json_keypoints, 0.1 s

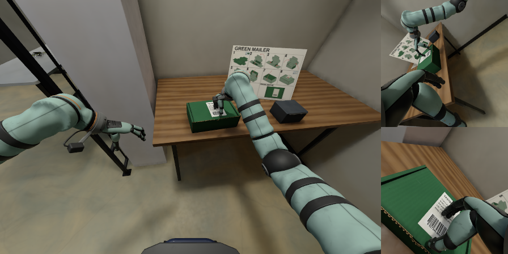R 684 -136 875, -10 -2 -100, 98 19 -10, 53, tips 13 7 105, 17 71 106, 3 75 105. L 468 216 906, 0 0 -100, -50 87 0, 80, tips 13 7 104, 18 -86 105, 3 -85 105. Base. Head 0 34. Camera 200 1 1280, 68 0 -73, 0 -100 0
{"right": {"points": [695.3, -133.7, 994.3, 647.8, -143.1, 878.6, 719.5, -129.5, 871.3], "thumb": [12.5, 7.1, 104.8], "index": [17.5, 70.7, 105.6], "middle": [3.4, 75.3, 105.3]}, "left": {"points": [468.0, 215.9, 1025.5, 443.1, 259.3, 905.6, 492.7, 172.8, 905.5], "thumb": [13.1, 6.6, 104.5], "index": [17.7, -85.8, 105.0], "middle": [3.0, -85.5, 104.9]}, "base": [0.0, 0.0, 0.000], "head": [-0.002, 0.595]}

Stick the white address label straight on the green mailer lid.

{"right": {"points": [696.1, -134.6, 992.2, 658.6, -141.5, 875.1, 712.8, -131.2, 870.2], "thumb": [12.6, 17.0, 104.7], "index": [17.5, 59.3, 105.6], "middle": [3.4, 63.3, 105.3]}, "left": {"points": [468.3, 215.9, 1025.4, 443.4, 259.2, 905.5, 492.8, 172.9, 905.3], "thumb": [12.9, 6.6, 104.5], "index": [17.6, -85.4, 104.8], "middle": [3.0, -85.6, 104.9]}, "base": [-0.1, 0.1, 0.000]}
